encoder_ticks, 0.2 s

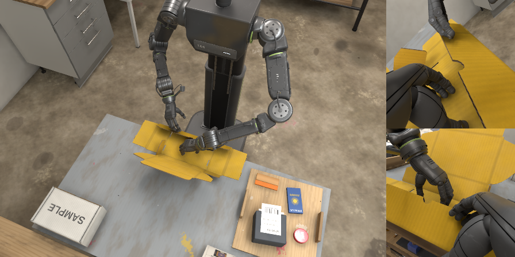R joints -19 28 -22 125 25 -42 34, 354 -74 918, 3 57 -82, 99 9 10, 71, tips 13 -2 104, 18 81 105, 4 82 105, -10 78 102, -23 79 90. L joints 58 30 -94 85 87 -37 -39, 454 16 875, 0 -1 -100, -9 100 -1, 44, tips 12 -12 105, 18 -68 106, 3 -70 105, -11 -68 102, -23 -70 92. Torso joints 856. Base. Camera 1042 275 2109, -49 -20 -85, -37 93 -1
1831,2369,1797,3468,2334,1570,2440,71,13,-2,104,18,81,105,4,82,105,-10,78,102,-23,79,90,2710,2386,982,3015,3032,1631,1608,44,12,-12,105,18,-68,106,3,-70,105,-11,-68,102,-23,-70,92,856,0,0,2048

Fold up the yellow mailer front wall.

1833,2380,1799,3463,2366,1579,2444,71,13,-2,104,18,81,105,4,81,105,-11,84,101,-24,83,89,2702,2381,977,3000,3033,1632,1599,49,13,-6,105,17,-65,106,3,-70,106,-11,-68,102,-23,-70,92,855,0,0,2048
